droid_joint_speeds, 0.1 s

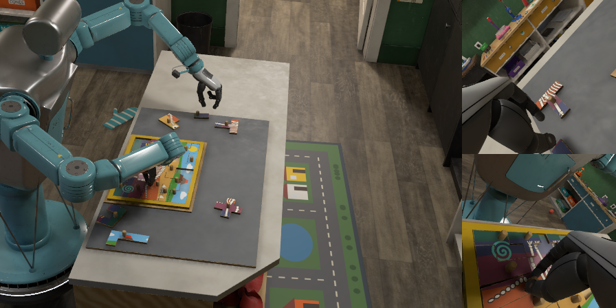R joints 102 42 -85 89 121 -85 -82, 515 -164 40, -2 0 -100, -62 78 1, 0, tips 16 37 125, 16 60 125, 7 44 69. L joints 126 52 -110 103 68 -55 54, 651 243 78, 0 0 -100, -99 13 0, 13, tips 15 -27 125, 15 -66 126, 6 -44 74. Torso joints 96. Base. Camera 842 -1584 1271, -4 79 -61, 99 10 6

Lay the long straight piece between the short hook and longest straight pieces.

[0.00, 0.00, 0.00, -0.02, 0.00, -0.01, -0.02, 1.00, 0.012, -0.004, 0.011, 0.000, 0.000, 0.000, 0.000, 0.000, 0.000, -0.09, -0.29, 0.06, -0.39, 0.10, 0.05, -0.10, 0.86, 0.000, 0.000, 0.000, 0.000, 0.000, 0.000, 0.000, 0.000, 0.000, 0.000, 0.000, 0.000, 0.00]
